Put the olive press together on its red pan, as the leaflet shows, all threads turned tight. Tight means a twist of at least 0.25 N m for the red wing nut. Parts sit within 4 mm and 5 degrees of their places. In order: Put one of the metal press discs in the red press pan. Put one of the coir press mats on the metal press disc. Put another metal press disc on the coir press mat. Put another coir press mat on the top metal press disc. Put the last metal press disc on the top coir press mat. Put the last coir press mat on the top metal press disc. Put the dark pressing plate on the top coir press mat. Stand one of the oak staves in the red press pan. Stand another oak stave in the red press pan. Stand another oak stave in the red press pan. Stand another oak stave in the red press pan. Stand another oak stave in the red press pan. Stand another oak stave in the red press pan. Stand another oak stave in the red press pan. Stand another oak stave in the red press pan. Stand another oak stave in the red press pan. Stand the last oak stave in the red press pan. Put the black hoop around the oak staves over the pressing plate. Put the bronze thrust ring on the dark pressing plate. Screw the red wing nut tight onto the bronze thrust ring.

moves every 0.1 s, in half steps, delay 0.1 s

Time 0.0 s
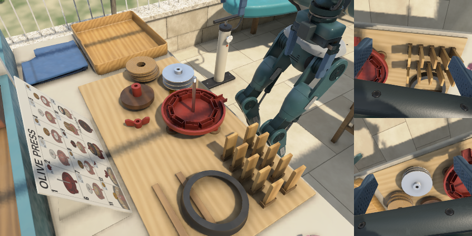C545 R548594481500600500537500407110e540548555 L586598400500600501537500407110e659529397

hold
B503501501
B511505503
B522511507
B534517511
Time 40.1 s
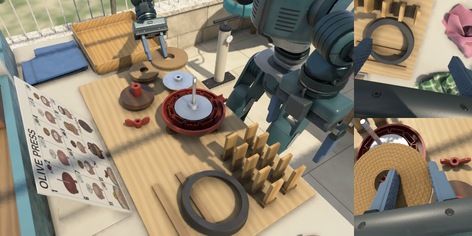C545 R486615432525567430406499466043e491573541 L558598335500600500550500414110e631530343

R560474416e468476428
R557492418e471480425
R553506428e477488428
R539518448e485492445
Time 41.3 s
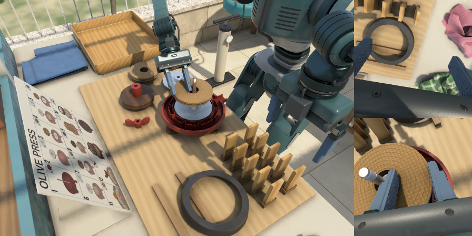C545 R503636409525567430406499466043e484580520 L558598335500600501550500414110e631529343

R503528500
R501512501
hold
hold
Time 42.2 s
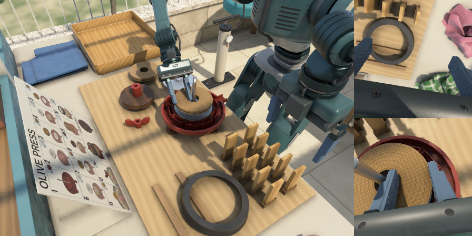C545 R503641409525567430406499466043e484581519 L558598335500600501550500414110e631529343

R501514501
R500514500
R500514500
R500512500
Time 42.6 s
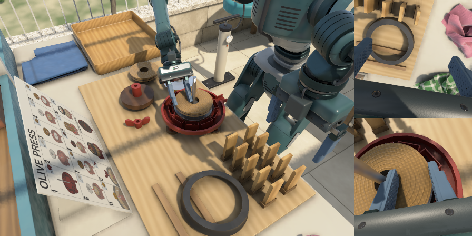C545 R503644409525567430406499466043e484583518 L558598335500600501550500414110e631529343

R500508500
R500504500
hold
hold
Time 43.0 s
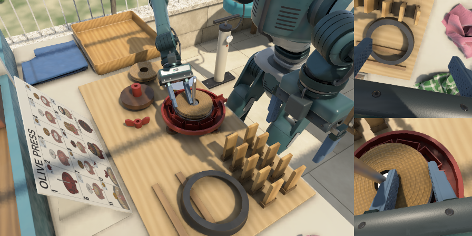C545 R504645409525567430406499466043e484583518 L558598335500600501550500414110e631529343

hold
R499500499500500500510
R499500499500500500509
R497500500
R500500500
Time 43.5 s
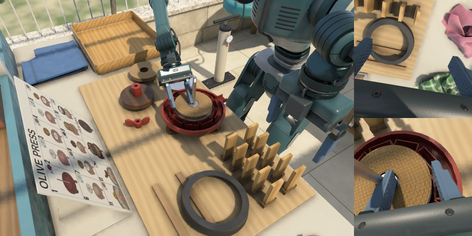C545 R503646409525567430406499466052e484584518 L558598335500600501550500414110e631529343

hold
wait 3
R499494501
R496486504
R491470511
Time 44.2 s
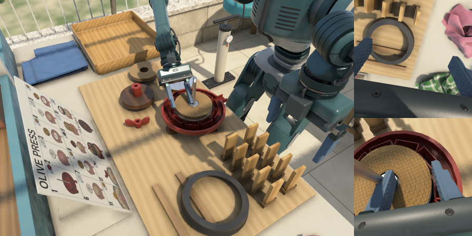C545 R503645409525567430406499466052e484583519 L558598335500600501550500414110e631529343

R488456523
R487448538
R487450552500500500508
R491472568
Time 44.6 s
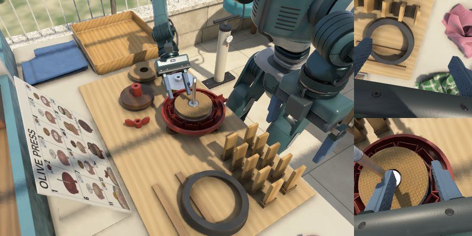C545 R500636415525567430406499466052e486579528 L558598335500600501550500414110e631529343

R495494581
R499516593
R499526599
R501532600
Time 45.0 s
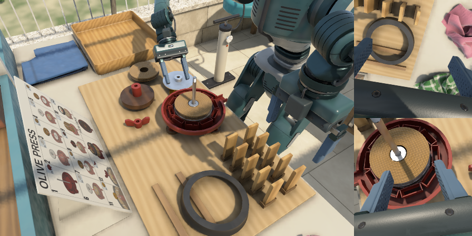C545 R500635433524567430406499467060e494579546 L558598335500600501550501414110e631529343

R501532600
R501532600
R502532599
R501530592
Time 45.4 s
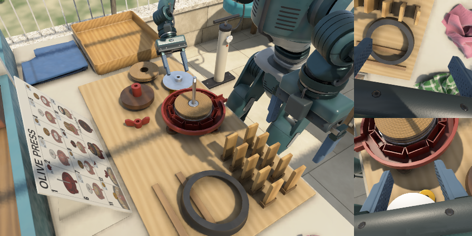C545 R500642454525567430406500466060e507578561 L558598335500600501550501414110e631529343

R499526579
R500518557
R500512537
R500506517
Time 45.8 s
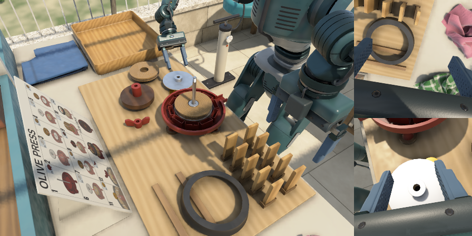C545 R500646468525567430406499466060e515576568 L558598335500600501550500414110e631529343

hold
R500500500
hold
R500502500
R500512497
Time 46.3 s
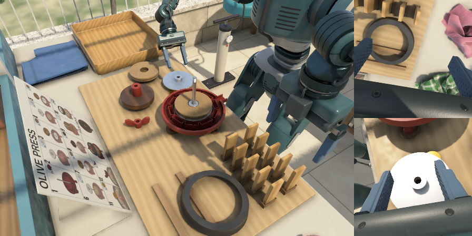C545 R500647470525567430406500466060e515576568 L558598335500600501550500414110e631529343

R503526494
R504542490499500499500
R503556489
R503556492
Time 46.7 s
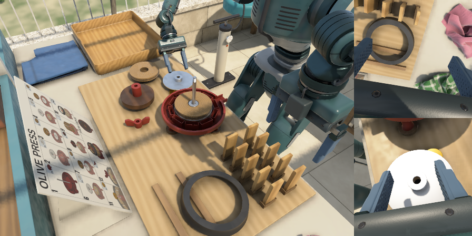C545 R501655468525566430406500466060e512579565 L558598335500600501550500414110e631529343

R501546496
R501530499
R500516500
hold
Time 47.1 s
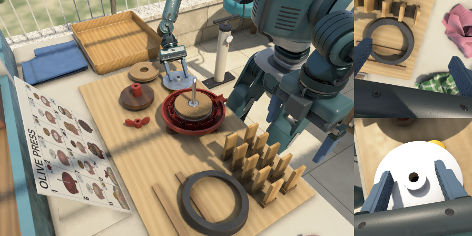C545 R501662468525567430406500466060e509581563 L558598335500600501550500414110e631529343

R500502500
R500500500500500500460
R500500500500500500460
R500500500500500500460
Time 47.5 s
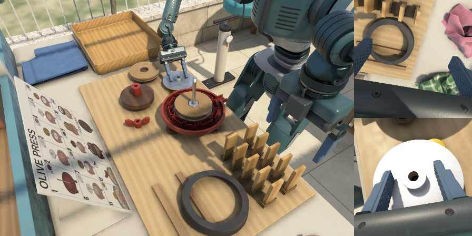C545 R501662468525566430406500466048e509582563 L558598335500600501550500414110e631529343

R500500500500500500460
R500500500500500500461
hold
hold
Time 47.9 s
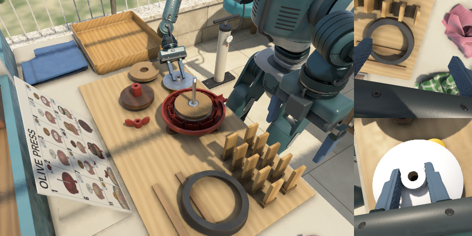C545 R501662468525566430406500466033e509582563 L558598335500600501550500414110e631529343

hold
R500492500
R500480497
R503458486
R506440475
R509422458
